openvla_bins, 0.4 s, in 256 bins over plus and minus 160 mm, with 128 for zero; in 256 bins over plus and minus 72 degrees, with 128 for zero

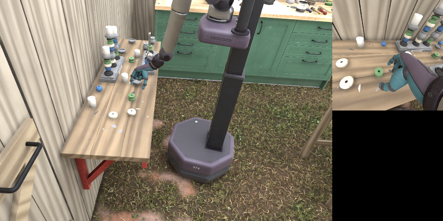R -158 -144 1302, -27 91 31, -84 -38 39, 43, tips 15 7 124, 15 86 125, 6 43 74, -10 40 66, -21 40 59. Base. Camera 1625, 6 -77 -64

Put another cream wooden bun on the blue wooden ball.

121 185 88 129 119 119 112 128 128 128 128 128 128 128 128 128 128 128 128 128 128 128 128 128 128
